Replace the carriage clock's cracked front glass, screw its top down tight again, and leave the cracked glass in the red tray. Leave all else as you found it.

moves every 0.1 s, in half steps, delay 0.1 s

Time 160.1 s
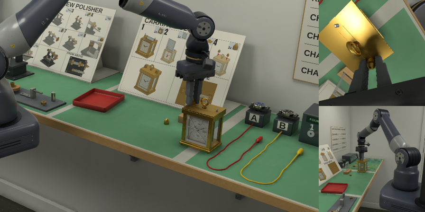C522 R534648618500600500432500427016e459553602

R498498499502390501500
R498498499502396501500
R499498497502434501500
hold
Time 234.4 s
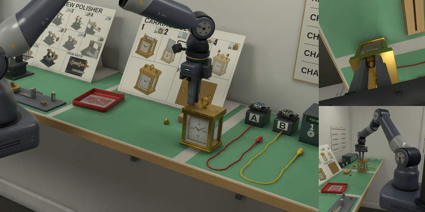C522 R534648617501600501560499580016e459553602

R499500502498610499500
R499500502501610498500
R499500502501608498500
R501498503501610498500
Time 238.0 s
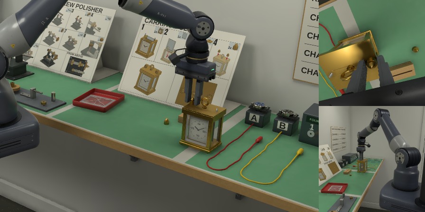C522 R534648618501600501413501550022e459553602

R498498499500390500500
R498498499500390500500
R499498497500388500500
R499498497500388500500
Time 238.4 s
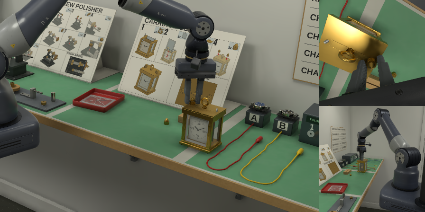C522 R534648618501600500405501469022e459552602

R498500499500390500500
R498500499500392500500
R498498499500390500500
R500498500500398500500
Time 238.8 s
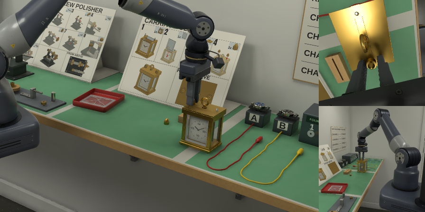C522 R534648618501600500458501409022e459553602

R500498500500436500500
hold
hold
R496498498500500500478
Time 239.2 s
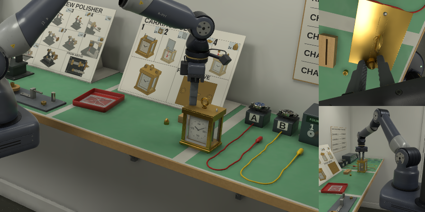C522 R534648618501600500496500400022e459553602

hold
hold
hold
R499498497500508500500
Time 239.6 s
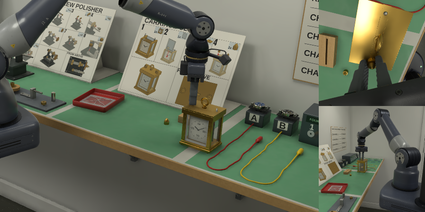C522 R534648618501600500496500400016e459553602

R499498497500546500500
R498498499500588500500
R496498498500608500500
R496498498500608500500
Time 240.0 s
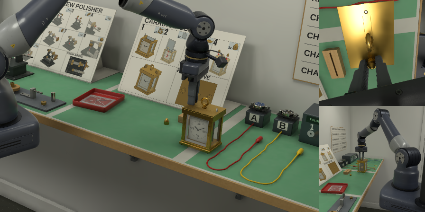C522 R534648618501600500445501417016e459553602

R496498498500610500500
R498498499500612500500
R498498499498610499500
R497498501498608499500
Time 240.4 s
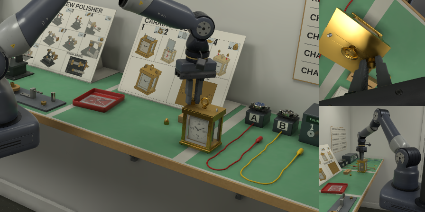C522 R534648618501600501403501475016e459553602

R497498501500610500500
R497498501500610500500
R499498502500610500500
R499498502500610500500
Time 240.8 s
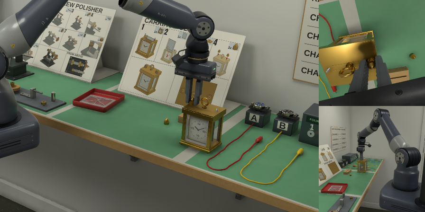C522 R534648618501600500416500554016e459553602

R499498502501610498500
R500498500499610497500
R500498500498610499500
R502498501500610500500
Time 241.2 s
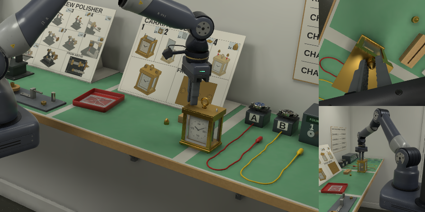C522 R534648618501600500483500599016e459553602

R502498501501608498500
R502498501501608498500
R503498499499608497500
R503498499498610499500
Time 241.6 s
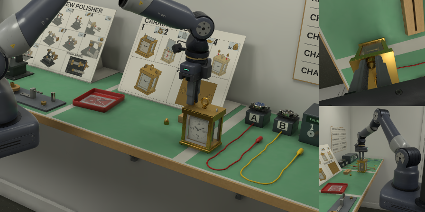C522 R534648618501600501560499580016e459553602

R501498498500612500500
R501498498501610498500
R501498498499610497500
R502498496498612499500
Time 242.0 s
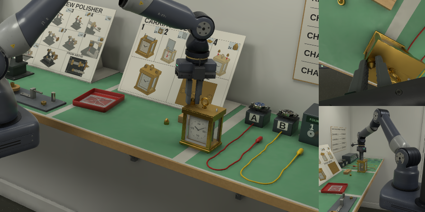C522 R534648618501600501600499509016e459553602

R502498496498610499500
R500500496498610499500
R500500496499610497500
R500498496498604499500
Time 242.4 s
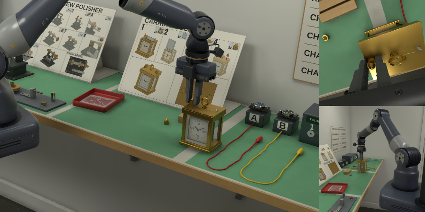C522 R534648618501600501574500433016e459553602

R500498496498564499500
R499498497498522499500
hold
hold
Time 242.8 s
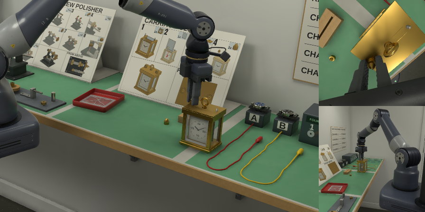C522 R534648618501600500543500410016e459553602

R500498496500500500510
R500498496500500500506
hold
hold
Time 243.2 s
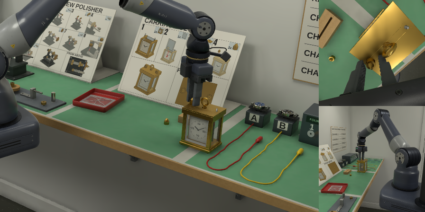C522 R534648617501600501543500410022e459553602

R497500501500492500500
R497500501500454500500
R498500499501412498500
R498498499501394498500
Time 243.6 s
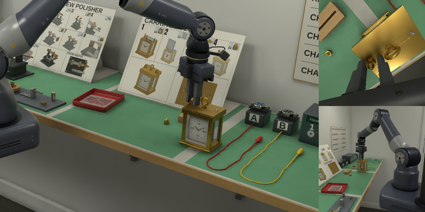C522 R534648618501600500563500422022e459553602

R498498499500390500500
R499498502500390500500
R499498502500390500500
R498498499500390500500
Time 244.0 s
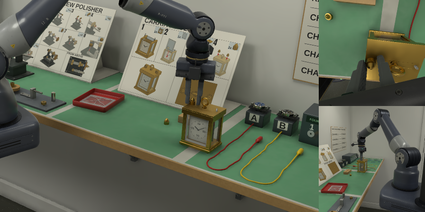C522 R534648618501600500600499503022e459553602

R498498499500390500500
R498498499500390500500
R497498501500390500500
R496500500500390500500
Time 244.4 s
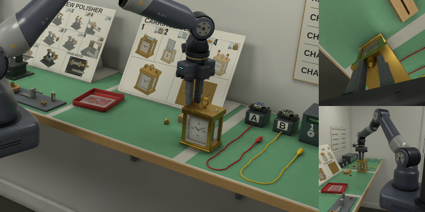C522 R534648618501600500572499569022e459553602

R496500498500390500500
R498498499500390500500
R498498499500390500500
R498498499500390500500
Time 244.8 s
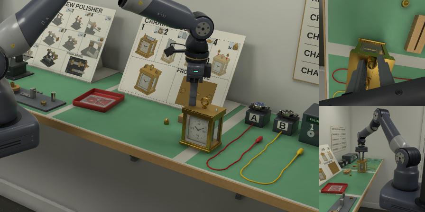C522 R534648618502600500488500599022e459553602

R498498499499390502500
R498498499499392502500
R496498498500390500500
R496498498500390500500
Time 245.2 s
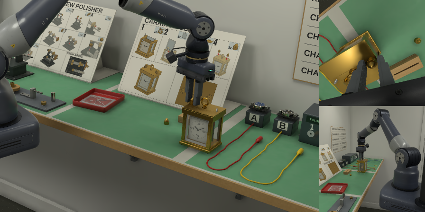C522 R534648618501600500425501566022e459553602

R498498499500392500500
R498500499500390500500
R499500497502390501500
R499498497500390500500
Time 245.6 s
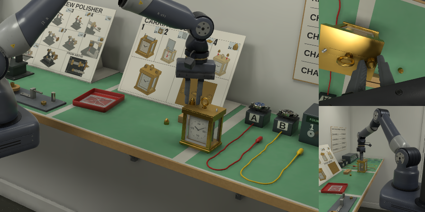C522 R534648618501600500401501489022e459553602

R498498499500392500500
R497498501500390500500
R498498499500390500500
R499498497500390500500
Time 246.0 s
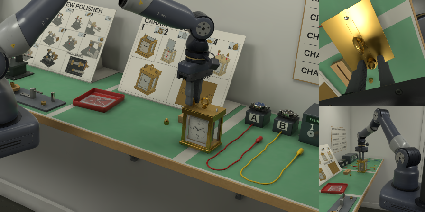C522 R534648618501600500449501414022e459553602

R499498497500398500500
R498500499500436500500
hold
R498498499
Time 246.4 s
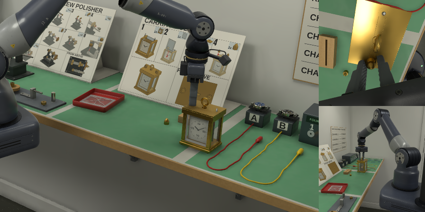C522 R534648618501600500496500400022e459553602

R498498499500500500478
hold
hold
hold
